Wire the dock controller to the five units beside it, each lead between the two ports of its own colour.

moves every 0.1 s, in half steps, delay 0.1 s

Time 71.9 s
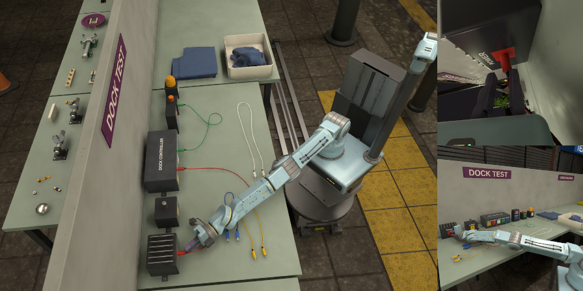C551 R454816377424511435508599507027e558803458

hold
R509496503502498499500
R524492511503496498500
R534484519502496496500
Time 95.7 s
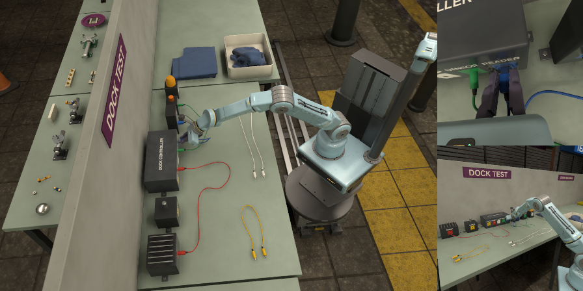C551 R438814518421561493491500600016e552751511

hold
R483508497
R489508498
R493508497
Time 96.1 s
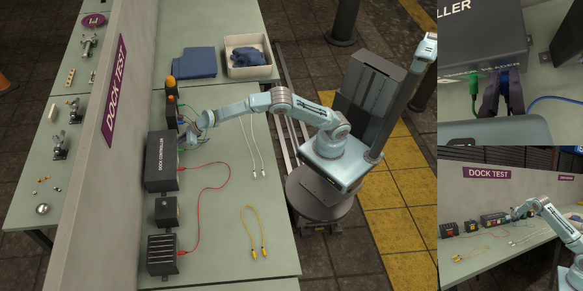C551 R437814517420560494492500600015e551752511

R499508498
R501508497
R503508498
hold
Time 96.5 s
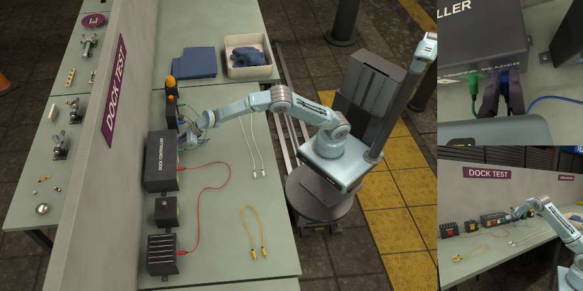C551 R437814517420559494492500600015e552751512

hold
hold
R502508499
R499508498
R496508498
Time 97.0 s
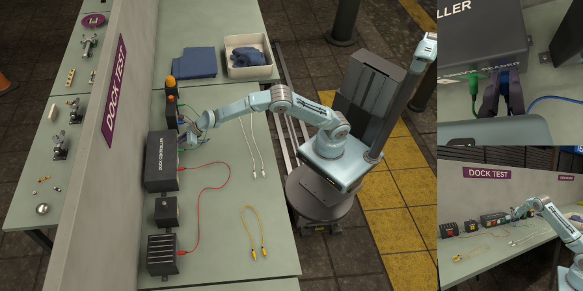C551 R437814517419559494492500600015e552751512

R493508497
R491508497
R488508496
R483508497
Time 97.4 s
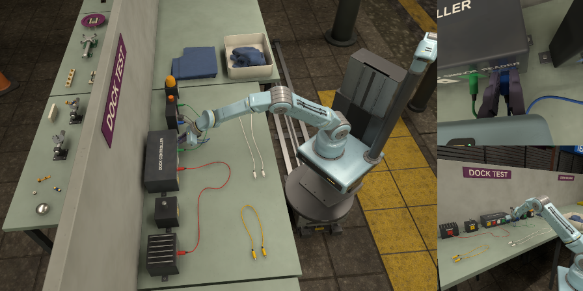C551 R437814517420560494492500600015e552751511

R481508496
R478508495
R475508495
R472508494500500500500
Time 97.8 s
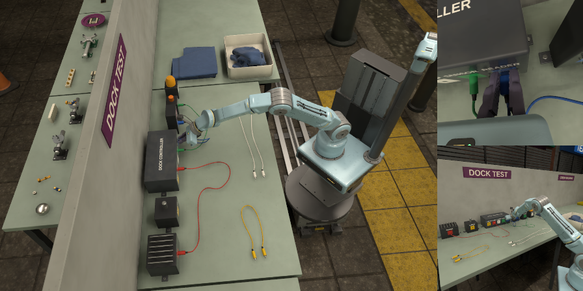C551 R437814517421561494492500600015e551752510

R470508494
R496504501500500500500
hold
hold
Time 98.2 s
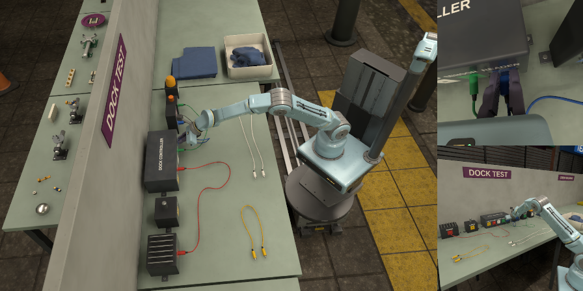C551 R437814517421561494492500600015e552752509

hold
hold
R497504499
R499504498
hold
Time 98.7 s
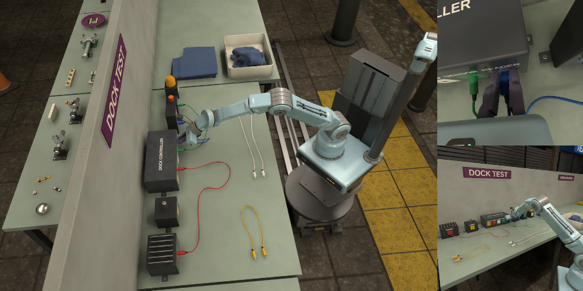C551 R437814517421561493492500600015e552752510

hold
R500504500
R500504500500500500510
R500504500500500500505
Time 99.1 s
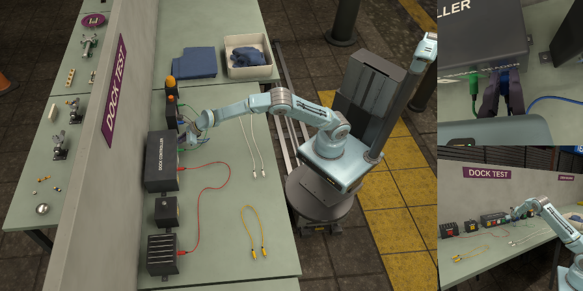C551 R437814517421561493492500600015e552752510

R500504500
hold
R504502502
R519504504
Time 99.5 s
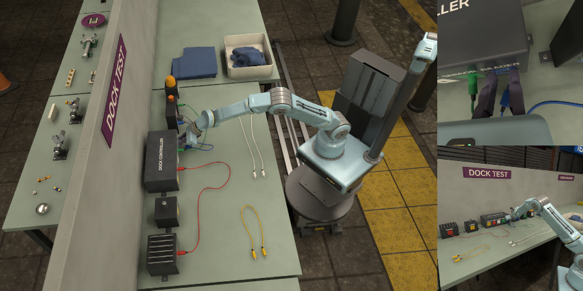C551 R437815517421561493492500600020e551752510

R534508504
R538508504
R535508503
R529506500
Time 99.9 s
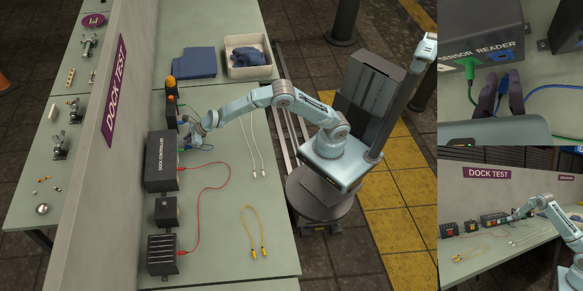C551 R444817518421561493492500600020e554747516

R516504495
R505504490
Re500502493
hold
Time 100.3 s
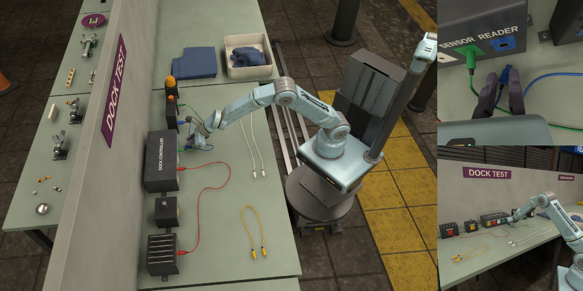C551 R447817517421561493492500600020e557744517

hold
R500500500500500500480
hold
hold
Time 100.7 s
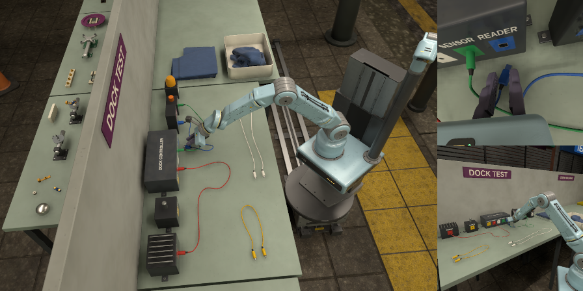C551 R447817517421561493492500600015e557744517

hold
hold
hold
hold
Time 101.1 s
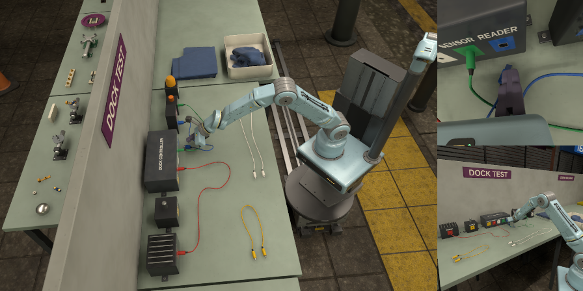C551 R447817517421561493492500600000e557744517

hold
R507500496502510499500
R513498491502522499500
R522496486500534500500
R528496484500544500527
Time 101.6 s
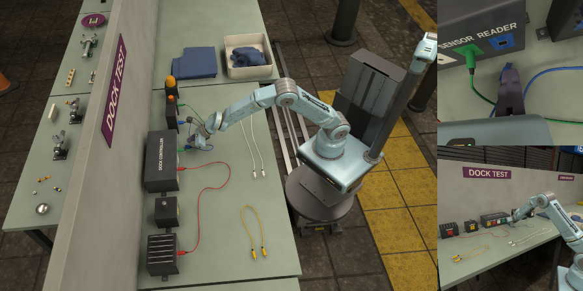C551 R448817516421561500500500600000e558744514

R531494482502546499500
R529496486502542499500
R523498487500534500500
R517498486500526500500
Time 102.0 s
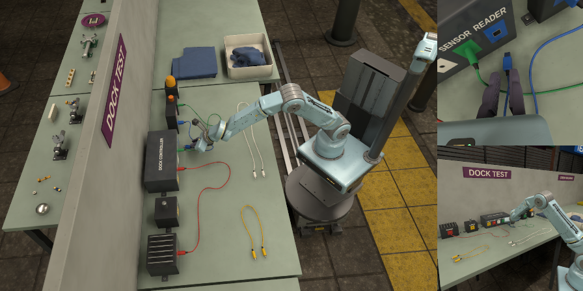C551 R454816513425561525531500595022e562743504

R511498495500516500500
R508500497502510499500
R502500499
hold
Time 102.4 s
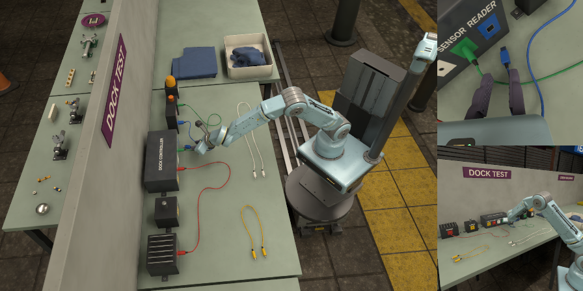C551 R457816512429561535545500590027e563744500

hold
R500500500
R500500500499498498489
R495506503496496493500
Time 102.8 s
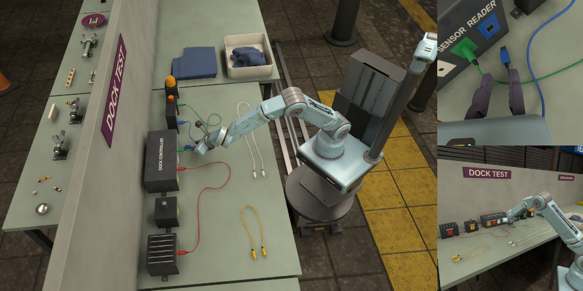C551 R457816511430562536545499589027e563744500

R489512505493492486500
R481520508490490481500
R479526509490488481500
R483530507493492486500
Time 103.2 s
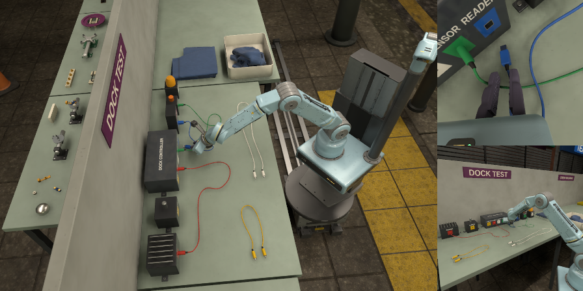C551 R454819512435571528539500592016e559744509

R487530502
R491522497
R494514499
R497506499
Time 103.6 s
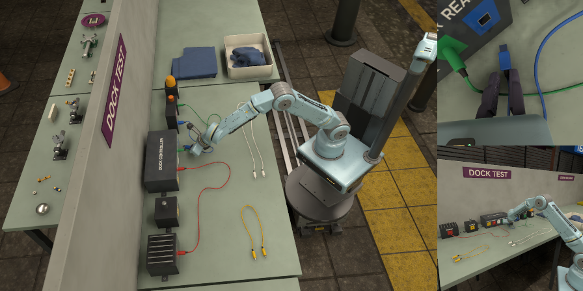C551 R451824513438574525537500593016e554748514

hold
hold
R500500500500500500484
hold
